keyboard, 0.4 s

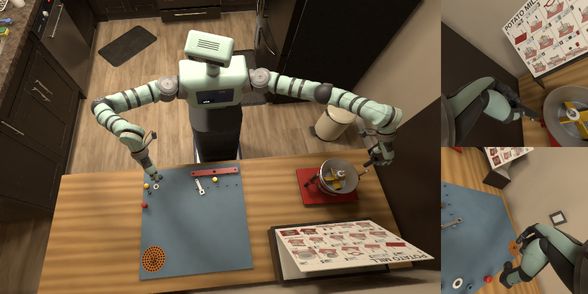R -290 920 311, -14 99 -4, 51 3 -86, 28, tips 13 12 90, 13 67 92, 5 36 62. L 605 874 351, -1 100 0, -50 -1 87, 10, tips 12 -27 104, 17 -48 106, 3 -51 105. Base. Camera 1207, -1 90 43, 100 1 0

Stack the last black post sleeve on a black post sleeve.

L> d41 f34 w1 q3 x10
